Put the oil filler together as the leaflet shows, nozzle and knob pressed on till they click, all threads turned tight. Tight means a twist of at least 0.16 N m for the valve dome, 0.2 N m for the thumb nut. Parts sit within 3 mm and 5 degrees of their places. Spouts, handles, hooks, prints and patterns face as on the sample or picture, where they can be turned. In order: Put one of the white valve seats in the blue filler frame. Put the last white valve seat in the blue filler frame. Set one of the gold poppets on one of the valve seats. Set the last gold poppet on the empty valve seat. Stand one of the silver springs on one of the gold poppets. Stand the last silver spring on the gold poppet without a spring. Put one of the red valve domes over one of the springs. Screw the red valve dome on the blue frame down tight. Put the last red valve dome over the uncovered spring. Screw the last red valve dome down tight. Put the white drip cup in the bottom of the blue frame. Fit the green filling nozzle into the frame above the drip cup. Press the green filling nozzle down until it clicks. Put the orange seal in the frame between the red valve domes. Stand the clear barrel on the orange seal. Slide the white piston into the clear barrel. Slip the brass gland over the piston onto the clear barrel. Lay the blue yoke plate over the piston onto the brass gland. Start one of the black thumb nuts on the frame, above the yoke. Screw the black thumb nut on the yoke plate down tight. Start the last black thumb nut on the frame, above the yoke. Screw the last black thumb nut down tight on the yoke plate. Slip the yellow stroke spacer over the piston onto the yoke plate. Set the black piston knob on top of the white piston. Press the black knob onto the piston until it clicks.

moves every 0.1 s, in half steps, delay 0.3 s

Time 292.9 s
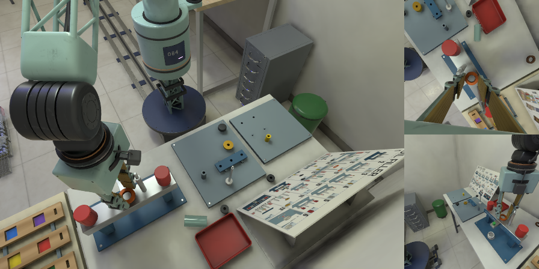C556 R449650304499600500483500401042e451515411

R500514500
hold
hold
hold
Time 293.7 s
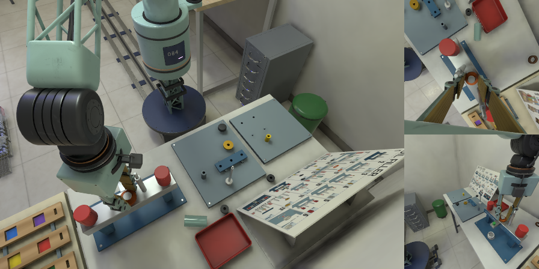C556 R449653304499600500483500401043e451516410

R500498500
hold
hold
R500494500
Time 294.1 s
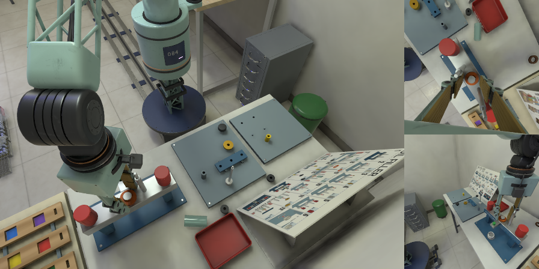C556 R449653304499600500483500401054e451516410

R500488500
R500474500
R500462500
R502446500500500498500
R502434500502498498500
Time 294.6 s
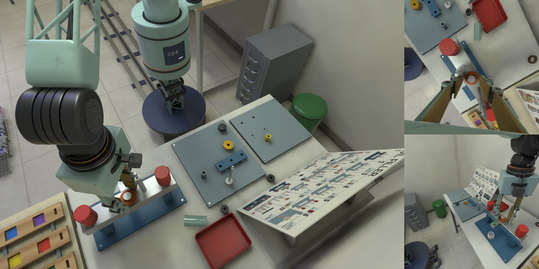C556 R449651304499600500483500401054e451515410

R502418500505498497500
R506406497505498497500
R508406497505498497500
R515418496505498497500
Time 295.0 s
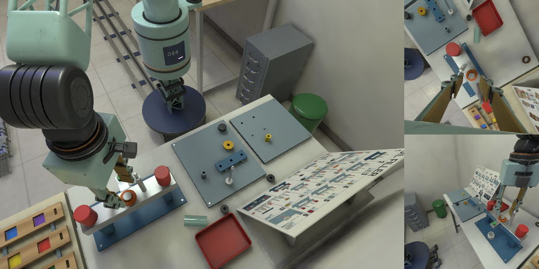C556 R449640304500600500484500401054e450512413

R519432493505498497500
R528444490505498497500
R534468489505498497500
R538490487505498497500
